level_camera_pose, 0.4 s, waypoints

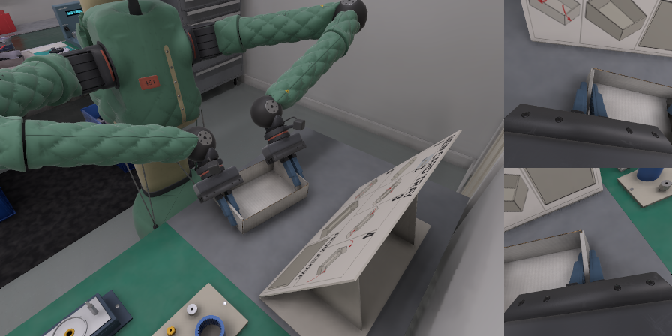R -49 564 457, 44 67 -60, -81 0 -59, 7. L 120 547 576, 42 67 -61, -81 -2 -58, 7. Base. Camera 585, -1 66 76, 100 2 0
R488641364544567440419500441007 L530637394542567439419498442007 B500500500

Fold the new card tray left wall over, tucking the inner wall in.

R488643364546564438419500441007 L530641394546565439420500440007 B500500499
